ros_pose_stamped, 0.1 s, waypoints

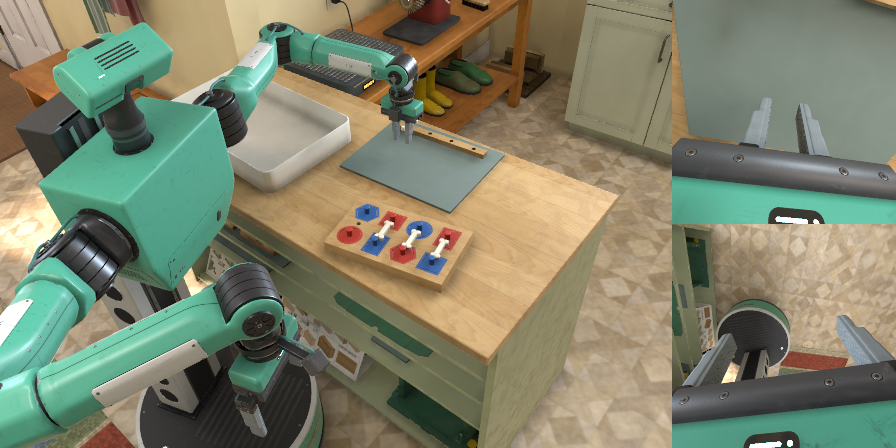R 523 -334 1133, 0 0 -100, 0 -100 0, 110. L 391 629 906, 0 -1 -100, 97 -24 0, 28. Base. Camera 850 -691 1882, -35 65 -68, 92 39 -10
right_pose: {position: {x: 0.5233, y: -0.3344, z: 1.1334}, orientation: {x: 1.000, y: 0.000, z: -0.001, w: 0.001}}
right_gripper: {position: 0.1100}
left_pose: {position: {x: 0.3908, y: 0.6294, z: 0.9060}, orientation: {x: 0.789, y: 0.615, z: -0.004, w: 0.004}}
left_gripper: {position: 0.0278}
base: {forward: 0.0000, left: 0.0000, turn_left: 0.000}

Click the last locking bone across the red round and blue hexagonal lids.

right_pose: {position: {x: 0.5232, y: -0.3345, z: 1.1334}, orientation: {x: 1.000, y: 0.000, z: 0.000, w: 0.001}}
left_pose: {position: {x: 0.3729, y: 0.7272, z: 0.9031}, orientation: {x: 0.785, y: 0.620, z: -0.002, w: -0.002}}
base: {forward: 0.0002, left: 0.0002, turn_left: 0.000}
